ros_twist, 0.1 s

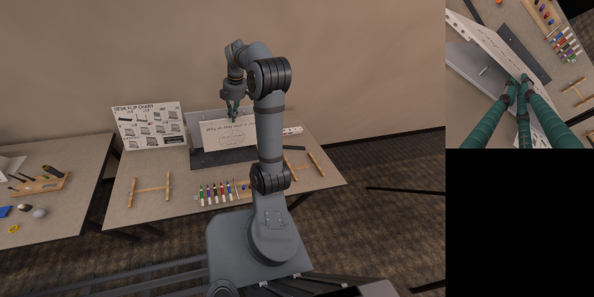R 589 2 340, 0 -1 -100, -100 -1 0, 12. Base. Camera 13 156 863, 60 -11 -79, -17 -98 0

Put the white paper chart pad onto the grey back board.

twist: {linear: {x: 0.035, y: 0.136, z: 0.017}, angular: {x: 0.00, y: 0.00, z: 0.00}}
gripper: {position: 0.000}
cmd_vel: {linear: {x: 0.000, y: 0.000}, angular: {z: 0.00}}
